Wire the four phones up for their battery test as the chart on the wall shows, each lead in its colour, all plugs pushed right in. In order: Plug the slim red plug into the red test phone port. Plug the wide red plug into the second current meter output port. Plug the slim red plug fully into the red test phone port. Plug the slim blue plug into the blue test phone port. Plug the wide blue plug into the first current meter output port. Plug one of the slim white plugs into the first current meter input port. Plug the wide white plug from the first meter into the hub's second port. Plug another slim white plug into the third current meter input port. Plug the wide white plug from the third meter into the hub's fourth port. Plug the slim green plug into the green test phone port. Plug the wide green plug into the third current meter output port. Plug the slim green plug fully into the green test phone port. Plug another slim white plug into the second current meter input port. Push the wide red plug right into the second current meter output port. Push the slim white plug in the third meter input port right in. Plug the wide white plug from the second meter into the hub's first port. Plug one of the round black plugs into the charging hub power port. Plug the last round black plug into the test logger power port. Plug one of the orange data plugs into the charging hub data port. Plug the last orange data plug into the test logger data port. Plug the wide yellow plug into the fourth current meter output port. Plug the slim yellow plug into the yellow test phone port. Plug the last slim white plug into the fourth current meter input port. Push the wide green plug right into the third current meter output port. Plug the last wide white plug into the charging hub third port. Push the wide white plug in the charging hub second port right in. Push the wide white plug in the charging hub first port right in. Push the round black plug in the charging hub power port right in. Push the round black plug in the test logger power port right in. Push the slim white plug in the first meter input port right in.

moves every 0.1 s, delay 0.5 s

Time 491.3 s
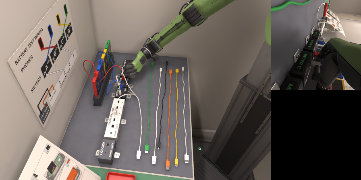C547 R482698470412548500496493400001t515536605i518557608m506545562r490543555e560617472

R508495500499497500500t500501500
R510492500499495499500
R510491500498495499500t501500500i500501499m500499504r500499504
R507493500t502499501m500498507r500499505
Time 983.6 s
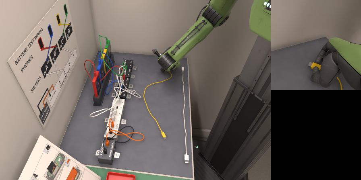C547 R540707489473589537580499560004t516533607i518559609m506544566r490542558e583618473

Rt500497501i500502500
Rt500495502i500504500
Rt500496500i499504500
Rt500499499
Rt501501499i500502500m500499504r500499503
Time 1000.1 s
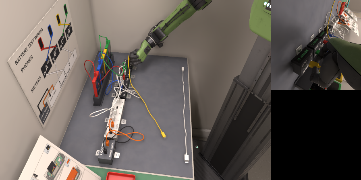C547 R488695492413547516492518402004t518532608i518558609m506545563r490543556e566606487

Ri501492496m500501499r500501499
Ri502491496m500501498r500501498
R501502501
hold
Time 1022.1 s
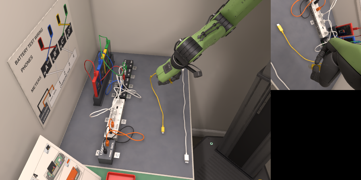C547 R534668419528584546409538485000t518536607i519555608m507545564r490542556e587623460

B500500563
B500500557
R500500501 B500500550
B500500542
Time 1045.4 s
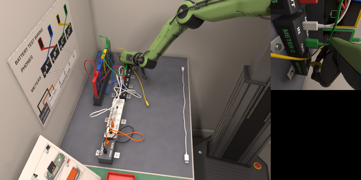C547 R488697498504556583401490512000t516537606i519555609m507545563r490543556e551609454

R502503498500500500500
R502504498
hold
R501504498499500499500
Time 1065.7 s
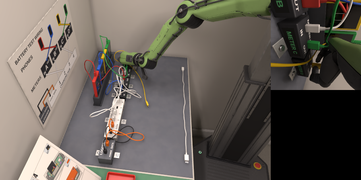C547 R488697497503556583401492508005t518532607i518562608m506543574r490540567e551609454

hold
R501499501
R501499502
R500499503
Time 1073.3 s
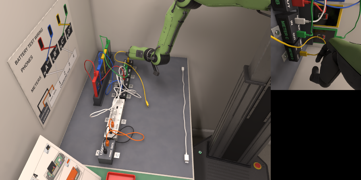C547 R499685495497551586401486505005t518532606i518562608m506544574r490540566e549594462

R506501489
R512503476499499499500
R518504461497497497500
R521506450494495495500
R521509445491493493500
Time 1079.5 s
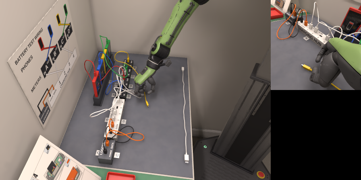C547 R511699429516592465406504467005t518532606i518562608m506544574r490540566e563597478

R504505494498495504500t500502499i500498499
R508508491497491507500t501507497i501494497m500500498r500500498
R506509493498493506500t499500500i500499500m500499500r500500501
R502507497499498503500t500503498i500495498m500500499r500500499
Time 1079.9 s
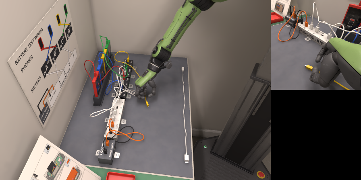C547 R511702427515590459405502470005t518532606i518562608m506544574r490540566e565601477

R501504500t499499502i499500502m500500501r500500501
Rt500501499i500497499
R500500500t501506497i501494497m500500497r500501498
Rt500500501i500501501m500500501r500500501
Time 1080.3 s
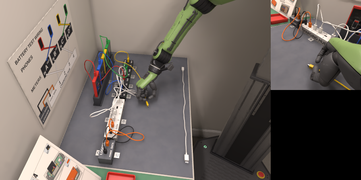C547 R513703425513590458407497463001t518536605i519559607m506544574r490540565e568604475

hold
hold
hold
R499499500
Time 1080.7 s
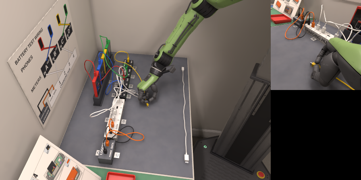C547 R513705424511590458408494462000t518537605i519557607m506543574r490540565e569607474

hold
hold
hold
R501502500500501500500
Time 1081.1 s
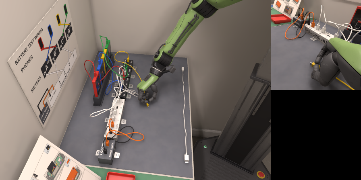C547 R513705424511590458408494462000t518538606i519557608m506543574r490540566e569607474

R501503500
R499503499500501500500
R498502499500501500500
R497501499500502500500
R496501499
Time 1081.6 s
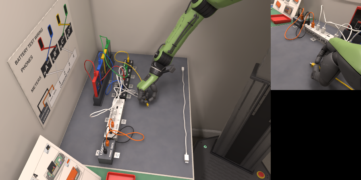C547 R513705424511590458408494462000t518537606i519557608m506543575r490540566e569607474

R496500499500501500500
R496500499500501500500
R496500499500501500500
R497501499500501500500
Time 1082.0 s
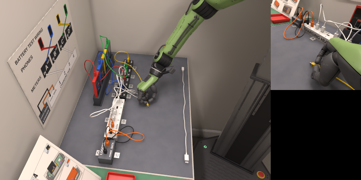C547 R513706424510590457407493463000t518537606i519557608m506543575r490540566e569608473

R497501499501501500500
R497501499501501500500
R497501499500501500500
R497501499500501500500
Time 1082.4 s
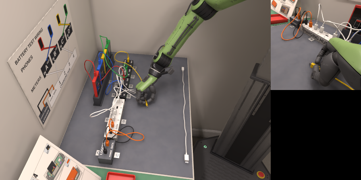C547 R511706424509590457406493465000t518537606i519557608m506543575r490540566e569609472

R498501499500501500500
R498502499500501500500
R499501500
hold
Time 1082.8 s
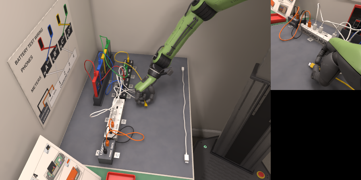C547 R510707424508590458406493467000t518537606i519557608m506543575r490540566e569609471

R500498500
R500497500500499500500
Rt500499500
hold
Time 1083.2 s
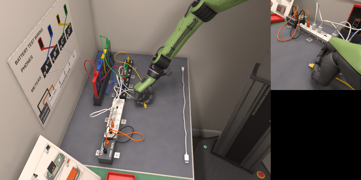C547 R509707423507590457405493468000t518538606i519557608m506543575r490540566e569610471

hold
hold
R500499500
R500497500501502498500t500494500i499506499
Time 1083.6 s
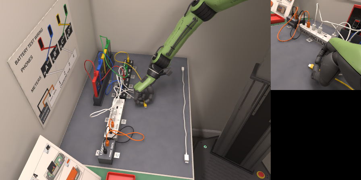C547 R508707423508590458406493468000t518537606i519557608m506543575r490540566e568609471

R500494500502507495500
R500492503502508494500i499505500
R499491510502504496500
R499493512501500498500
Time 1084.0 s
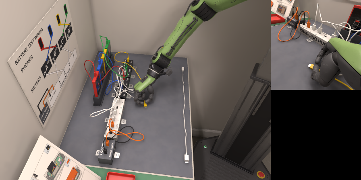C547 R509707423508590457406493468000t518536606i519557608m506543575r490540566e568609471

hold
hold
R500500500
hold
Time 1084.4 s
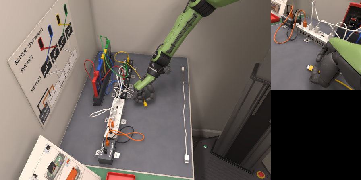C547 R509704424511590459403500475007t518531606i518563608m506543575r490540566e567606473

R501500500499498501500t500505500i501495500
R503500499499495502500
R505500498498493503500i501495500
R506500497498492504500
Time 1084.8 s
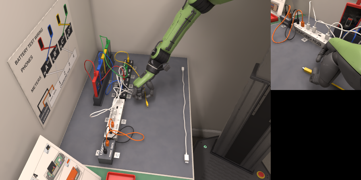C547 R508703427512591459403502474008t518531606i518563608m506543575r490540566e565603475

R507501497498493503500t500501500
R509502498499496502500t500501500
R508502499499498500500t500499499i500497499m500500499r500500499
R505501499t500501500i500499500m500500499
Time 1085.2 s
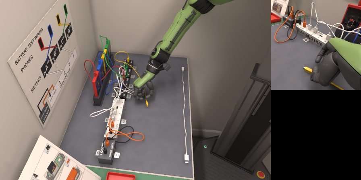C547 R509703427512590459405499470001t518535606i519559608m506543575r490540566e566603475

R502500500t500501499i500498499
Rt500501500i500501500m500500501
Rm500500501r500500501
R500501499t500500501
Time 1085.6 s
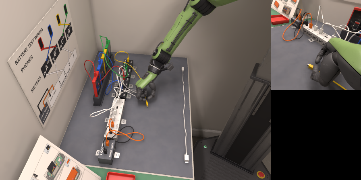C547 R512704426513590458408495462000t518536606i519558608m506543575r490540566e567605475

R501503497501501501500
R502506496501502501500
R501506497500502500500
R500505499500502500500
R499503499
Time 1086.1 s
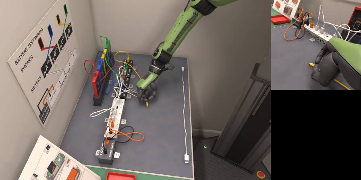C547 R513704426513589457408495462000t518537606i519557608m506543574r490540566e568605475

R498502499500501500500
R496501499500501500500
R496500499500501500500
R496500499500501500500
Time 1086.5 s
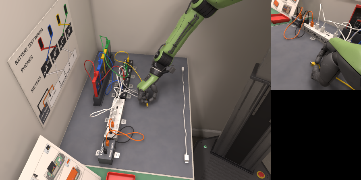C547 R513706424511590458407495464000t518537607i519557608m506543574r490540566e569607474

R496500500500501500500i499501501
R496500500500501500500
R496501499500501500500
R497501499500501500500
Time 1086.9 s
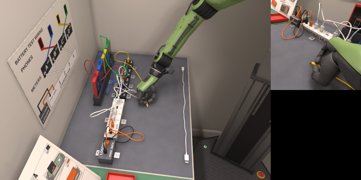C547 R512707424510590457406494466000t518537607i519557607m506543574r490540566e569608473

R498501499500501500500
R497501499500501500500
R497501499500501500500
R498502500500501500500
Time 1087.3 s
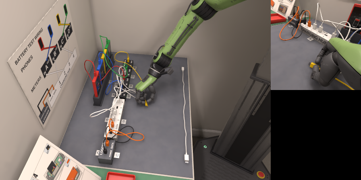C547 R510707424509590457406494467000t518537607i518558608m506543574r490540566e569609472

R499502500500501500500
hold
hold
hold
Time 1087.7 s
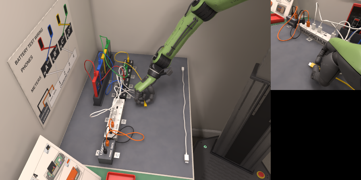C547 R509707424508590457405494469000t518537607i518558608m506543574r490540566e569609471

R500499500501502498500t499490500i499507499
R500498500502504497500t499488501i499508499
R500498501502505496500
R500499501501506497500t500498500
R501500501501505497500
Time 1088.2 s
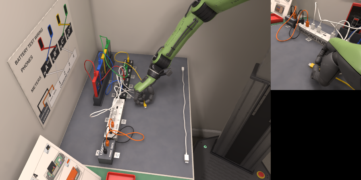C547 R509707424508590457405494470000t518537606i518558608m506543574r490540566e569610470

R501501500501504498500
R500503500501503499500t500501500
R500505499500502500500
R500505500
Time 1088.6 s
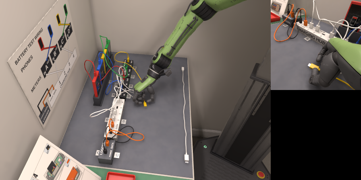C547 R509707424509590458403498475012t517527607i518565607m506543575r490540566e568609472

R500505500500501500500
R500504500500501500500
R500503500
hold
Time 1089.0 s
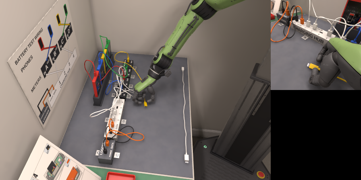C547 R509707424509591459402501481011t517528606i517566607m506543575r490540566e569608472

Ri500500501
R500502500
hold
Rt500504501i500496501
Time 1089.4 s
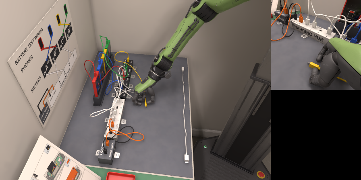C547 R509709424508591458402501483011t517528606i517566607m506543575r490540566e569610471

Rt500505500
Ri501495500
Ri501495500
Rt499497500i500495500
Ri500495500
Ri500495500
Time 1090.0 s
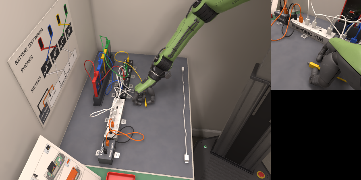C547 R509709424508591458401500483011t518528606i518565608m506543575r490540566e569611470

hold
Ri501495500
hold
Ri500495500
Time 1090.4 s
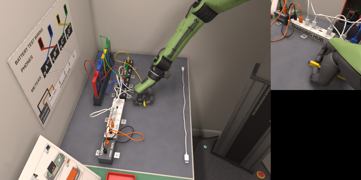C547 R508709424508591458401500483005t518532606i518561608m506543575r490540566e569611470

Ri500496500
Ri500496500
Ri501496500
Ri501496500
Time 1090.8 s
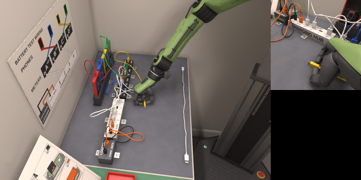C547 R508709424508591458402500483005t517530606i518557608m506543574r490540566e569611470

Ri500498500
Rt500503500i500498499m500500499r500500499
Rt501506498i501495496m500500497r500500497
Rt501509497i502492495
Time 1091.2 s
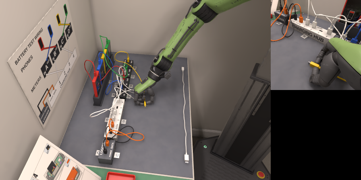C547 R508709424508591458402500483003t517530606i519553608m506543574r490540566e569611470

Rt500508497m500500497r500500497
Rt500508496i502490494m500500497r500500497
Rm500500497
Rm500500497r500500497
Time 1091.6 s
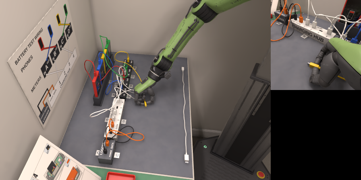C547 R508709424508591458402500483002t517530606i519551608m506543574r490540566e569611470

hold
R500500501i502489494m500500497r500501497
R502496502500498500500
R511492508500492499500
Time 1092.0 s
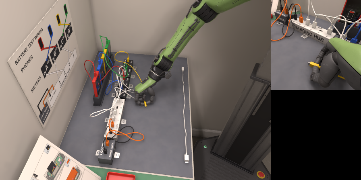C547 R509709424508591458402500483000t518533606i519552608m506544571r490540562e570611470

R522489515499487499500t500506497i501491494m500500497r500501498
R526492519499487499500t500505497i501492495
R525495517499489499500t500503498m500501498
R523497516500489500500i498493496r500501499
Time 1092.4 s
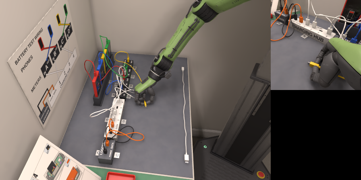C547 R509709424508591458402501482000t518534607i519552609m506544567r490541559e569610471

R523497516500490500500r500501500
R522498518499491499500
R522499519499492500500i502492495m500500501r500500501
R522499519500493500500
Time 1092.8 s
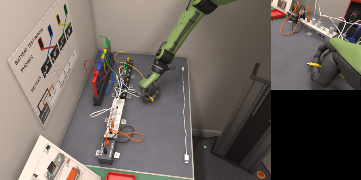C547 R517706430516590460406501466000t517534607i522552609m506544564r490542557e569604476

R522499519500493500500
R523502524500494500500
R523505527500496501500
R519507524
